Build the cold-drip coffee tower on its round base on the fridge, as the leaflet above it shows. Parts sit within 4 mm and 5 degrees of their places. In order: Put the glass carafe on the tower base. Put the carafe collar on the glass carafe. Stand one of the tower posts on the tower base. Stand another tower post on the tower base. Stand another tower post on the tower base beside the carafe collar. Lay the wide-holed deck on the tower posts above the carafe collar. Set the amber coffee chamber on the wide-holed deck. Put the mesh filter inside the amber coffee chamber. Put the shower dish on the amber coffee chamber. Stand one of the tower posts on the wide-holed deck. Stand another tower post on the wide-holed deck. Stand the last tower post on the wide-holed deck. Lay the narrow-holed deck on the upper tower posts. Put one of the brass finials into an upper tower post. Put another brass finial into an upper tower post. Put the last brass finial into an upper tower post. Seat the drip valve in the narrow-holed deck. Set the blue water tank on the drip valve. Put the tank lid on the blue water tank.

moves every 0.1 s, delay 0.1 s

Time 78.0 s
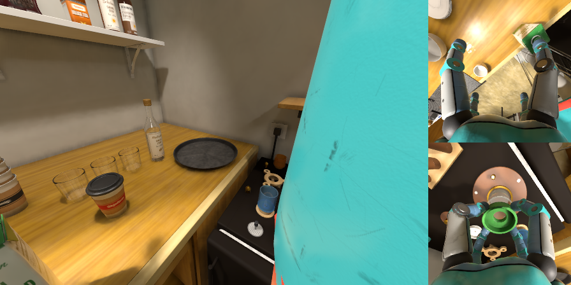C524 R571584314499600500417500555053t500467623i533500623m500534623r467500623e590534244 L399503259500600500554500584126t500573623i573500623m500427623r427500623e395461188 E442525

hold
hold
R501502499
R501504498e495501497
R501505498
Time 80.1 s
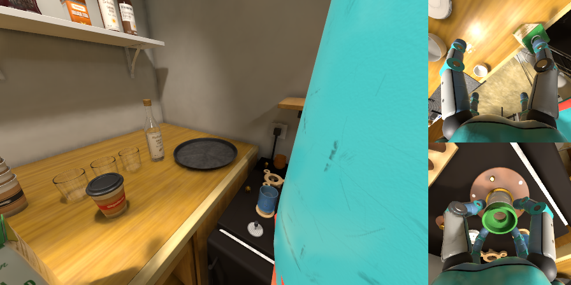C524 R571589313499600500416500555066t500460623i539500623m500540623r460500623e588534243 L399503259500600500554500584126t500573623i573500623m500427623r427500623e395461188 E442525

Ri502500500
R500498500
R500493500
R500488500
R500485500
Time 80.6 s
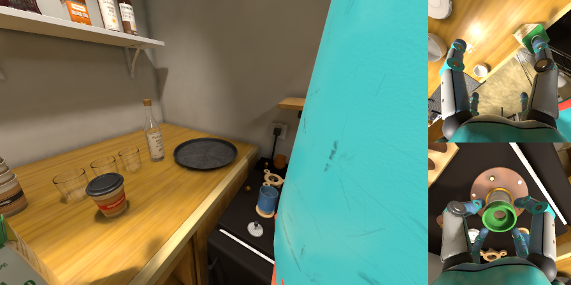C524 R571587313499600500416500555067t500460623i541500623m500540623r460500623e588534243 L399503259500600500554500584126t500573623i573500623m500427623r427500623e395461188 E442525

R501485499
R501490500
hold
R500499500
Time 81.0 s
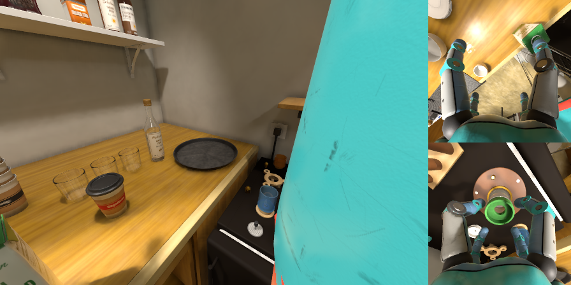C524 R571582313499600500417500555067t500460623i541500623m500540623r459500623e590533244 L399503259500600500554500584126t500573623i573500623m500427623r427500623e395461188 E442525

hold
R499499501t500503500i496500500m500496500r504500500
R497496506500503499500t500511500i488500500m500488500r512500500
R494494512499506499500m500488500
R492494513498511498500t500503500i497500500m500498500r502500500
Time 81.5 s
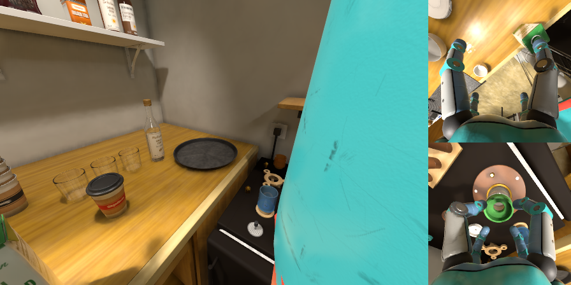C524 R570582315500600499418500558055t500466623i535500623m500534623r466500623e589535245 L399503259500600500554500584126t500573623i573500623m500427623r427500623e395461188 E442525

R490494511498515497500t500504499i493500498m500493498r507500498e493514521
R489494509498516497500t500502500i497500500m500497500r503500500e498511521
R489494508497517497500t500501500i497500500m500496500r503500500e500508522
R489493507497517497500t500504500i493500499m500493499r506500499e500506522
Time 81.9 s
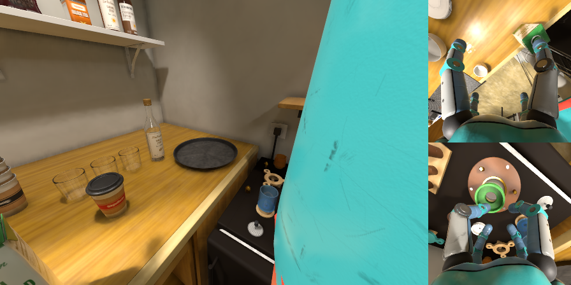C524 R565579320504600495436507576044t500471622i528500622m500528623r472500622e588541257 L399503259500600500554500584126t500573623i573500623m500427623r427500623e395461188 E442525

R488493507498516496500t500500501i500500501m500499500r500500501e504504523
R487493506499516496500t500503500i495500499m500495499r505500499e517497528
R487492505499517496500t500500501i502500501m500502501r499500501e528489535
R488491504498517496500t500501500e529485539
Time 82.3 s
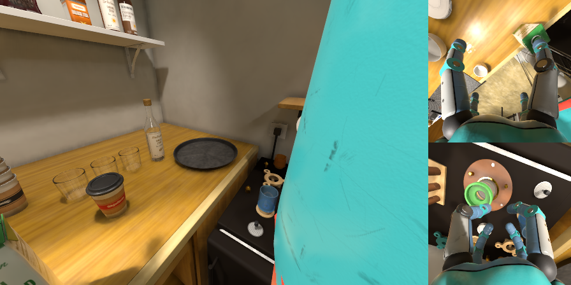C524 R560576323508599492454511588038t500473623i525500622m500524622r475500622e591541265 L399503259500600500554500584126t500573623i573500623m500427623r427500623e395461188 E442525

R488491504498517496500i502500501e523484540
R487491504499517496500e517485539
R487491503499517496500e513486539
R487490503499517495500e509487538
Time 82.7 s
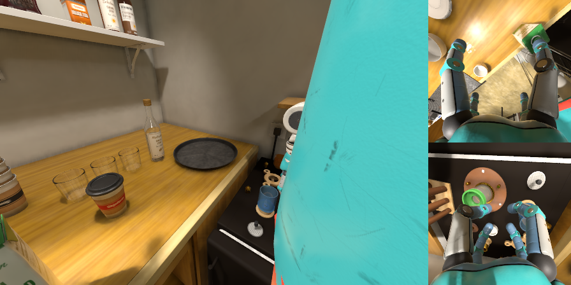C524 R554573324512598487479515596040t500473623i527500623m500526623r473500623e601534283 L399503259500600501554500584126t500573623i573500623m500427623r427500623e395461188 E442525

R487490504499517495500e504487537
R487489504499515496500e501487535
R487489503500512497500e499489531
R492493502500507498500e498494518
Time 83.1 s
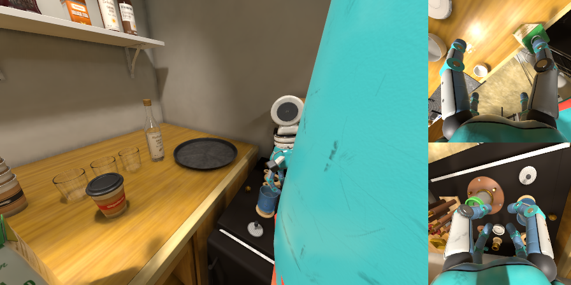C524 R548568326516597482505517598040t500473623i527500623m500526623r473500623e603527303 L399503259500600500554500584126t500573623i573500623m500427623r427500623e395461188 E442525

Re499498506
hold
R501499499
B499500500
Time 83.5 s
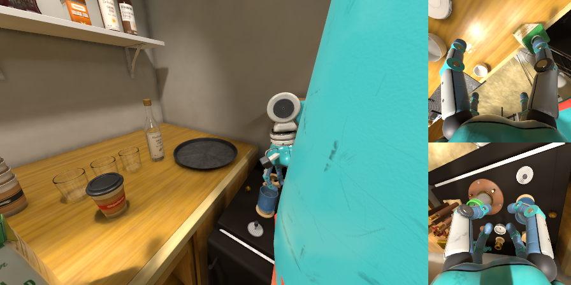C524 R547568326516597482507517598040t500473623i527500623m500526623r473500623e603527305 L399503259500600500554500584126t500573623i573500623m500427623r427500623e395461188 E442525

B494500500
B485500500
B474500500
B463500500
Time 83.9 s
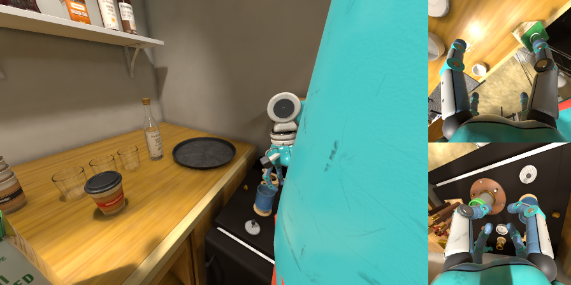C524 R547568326516597481507518598040t500473623i527500623m500526623r473500623e603527304 L399503259500600500554500584126t500573623i573500623m500427623r427500623e395461188 E442525

B454500499
B447500499
B441500500
B436500500
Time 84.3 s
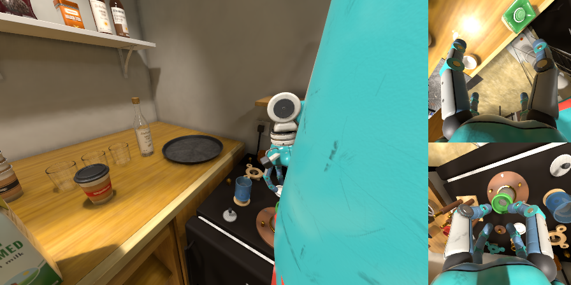C524 R547568326516597482507518598040t500473623i527500623m500526623r473500623e600527306 L399503259500600500554500584126t500573623i573500623m500427623r427500623e392461190 E442525

B435500500
B435500500
B438500500
B443500501
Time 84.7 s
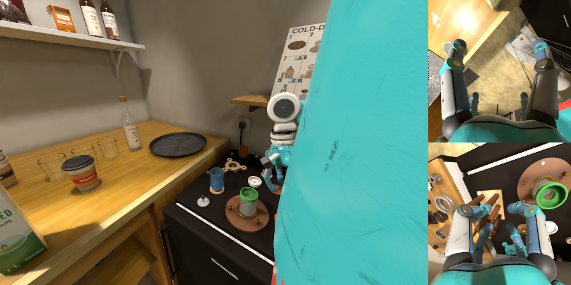C524 R547568326516597482507517598040t500473623i527500623m500526623r473500623e600527306 L399503259500600500554500584126t500573623i573500623m500427623r427500623e392461190 E442525

B449500501
B457500501
B466500501
B477500501
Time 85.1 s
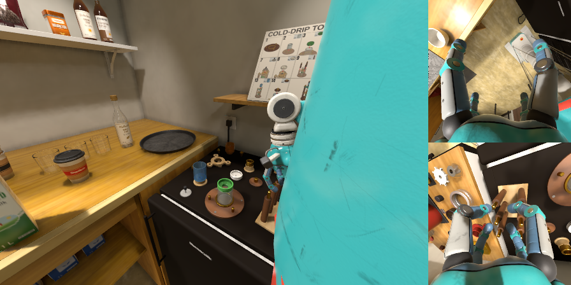C524 R547568326515597482507517598040t500473623i527500623m500526623r473500623e602527305 L399503259500600501554500584126t500573623i573500623m500427623r427500623e394461188 E442525

B489500501
hold
hold
hold
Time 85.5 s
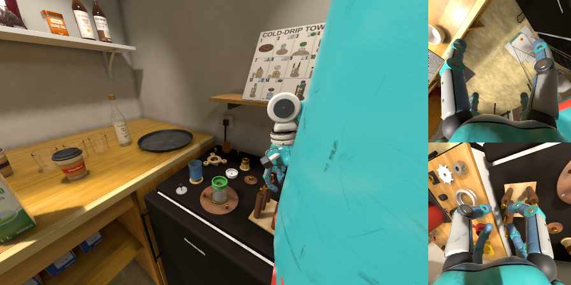C524 R547568326516597482507517598040t500473623i527500623m500526623r473500623e603527304 L399503259500600500554500584126t500573623i573500623m500427623r427500623e395461188 E442525

hold
hold
hold
R496506498e501497504 B500500500
